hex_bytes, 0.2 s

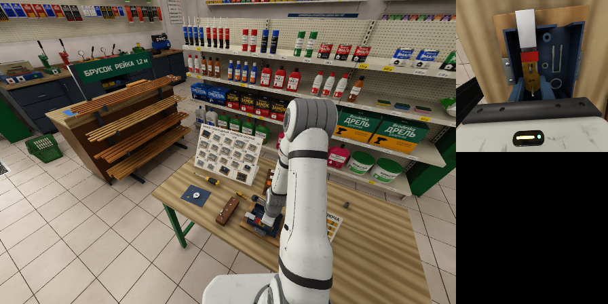R 190 780 394, 0 100 0, 51 0 86, 31. Base. Camera 824, 0 64 77, 100 0 0

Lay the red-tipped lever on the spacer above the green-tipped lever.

800801815800800800C2A800800800
